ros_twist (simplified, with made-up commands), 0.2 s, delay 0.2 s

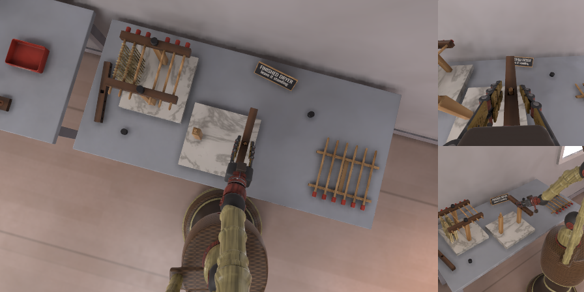R 497 -83 256, 76 -22 -61, -28 -96 -1, 43. Base. Camera 407 22 1412, 7 0 -100, -2 -100 0

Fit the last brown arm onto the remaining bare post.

twist: {linear: {x: 0.041, y: 0.135, z: 0.121}, angular: {x: 0.01, y: 0.00, z: 0.03}}
gripper: {position: 0.043}
cmd_vel: {linear: {x: 0.000, y: 0.000}, angular: {z: 0.00}}
